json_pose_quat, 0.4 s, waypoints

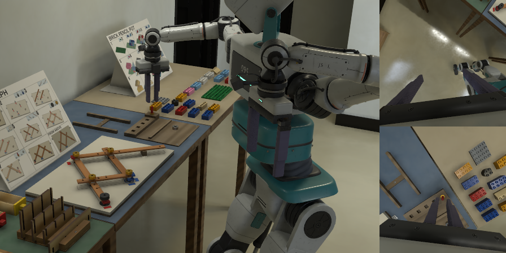R 233 -652 92, 0 0 -100, -100 -9 0, 24. L 282 403 321, 0 0 -100, 0 -100 0, 128. Base. Camera 924 1537 942, -34 -86 -39, -94 35 4
{"right": {"position": [0.233, -0.652, 0.092], "rotation": [0.002, -0.738, 0.675, 0.001], "gripper": 0.024}, "left": {"position": [0.282, 0.403, 0.321], "rotation": [0.000, 1.000, 0.001, 0.001], "gripper": 0.128}, "base": [0.000, 0.000, 0.000]}

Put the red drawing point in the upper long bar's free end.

{"right": {"position": [0.234, -0.651, 0.049], "rotation": [-0.001, -0.738, 0.675, 0.000]}}
